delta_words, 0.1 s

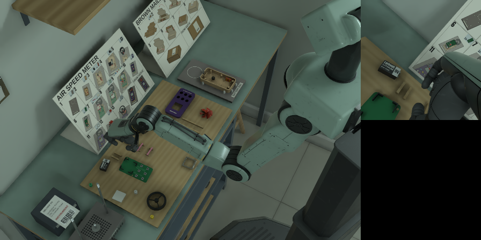R -241 1458 931, 1 100 0, -91 1 40, 20, tips 22 29 128, 23 83 130, 8 53 89, -13 48 80. Base. Camera 2288, -1 81 59, 100 1 0

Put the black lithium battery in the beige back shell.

R left 40 near 34 ccw 1 open 1t500500500i500500500m500500500r500500500 B500500500
